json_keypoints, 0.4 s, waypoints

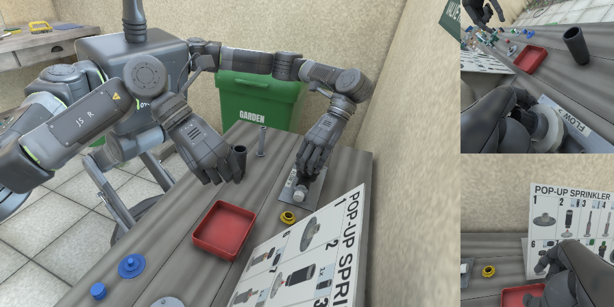R 519 -135 187, 11 41 -91, 97 -26 0, 22, tips 15 21 124, 15 72 126, 7 44 74, -10 41 66, -21 39 60. L 579 151 82, 0 1 -100, 14 99 1, 68, tips 15 -7 124, 22 -90 125, 4 -90 125, -13 -86 122, -27 -83 111. Base. Camera 769 -434 511, -52 63 -58, 76 65 2
{"right": {"points": [505.6, -184.1, 296.0, 498.6, -130.1, 187.0, 539.5, -140.9, 187.2], "thumb": [15.5, 20.7, 124.3], "index": [15.3, 71.9, 125.6], "middle": [6.6, 44.1, 74.4], "ring": [-9.6, 40.7, 66.1], "little": [-21.4, 39.4, 59.8]}, "left": {"points": [578.7, 150.1, 202.3, 584.9, 194.4, 82.6, 572.6, 107.1, 82.1], "thumb": [14.9, -6.7, 124.4], "index": [21.5, -90.0, 125.3], "middle": [4.4, -89.5, 125.2], "ring": [-12.5, -85.6, 121.6], "little": [-26.8, -83.2, 110.8]}, "base": [0.0, 0.0, 0.000]}

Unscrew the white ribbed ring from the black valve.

{"right": {"points": [505.4, -183.5, 296.2, 498.2, -129.5, 187.1, 539.4, -140.5, 187.4], "thumb": [15.3, 20.7, 124.3], "index": [15.2, 72.1, 125.6], "middle": [6.6, 44.1, 74.5], "ring": [-9.7, 40.7, 65.6], "little": [-21.3, 39.5, 59.8]}, "left": {"points": [578.2, 150.1, 204.1, 556.0, 178.9, 84.2, 600.4, 121.6, 84.1], "thumb": [17.9, -51.7, 114.4], "index": [20.5, -64.0, 123.3], "middle": [4.4, -75.5, 124.2], "ring": [-12.5, -83.6, 121.6], "little": [-27.8, -85.3, 108.8]}}
